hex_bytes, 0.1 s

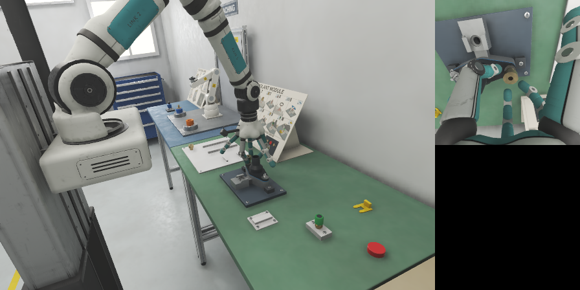R 81 438 867, 0 100 0, 63 0 78, 45, tips 0 -31 147, 112 -36 130, 18 24 147, -18 25 147, -108 -35 134. Base. Camera 515, -4 40 92, 99 11 0

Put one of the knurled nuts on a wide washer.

7D3869804800800800B6D8008008008008008008008008008008008007F67FD7EB800800800
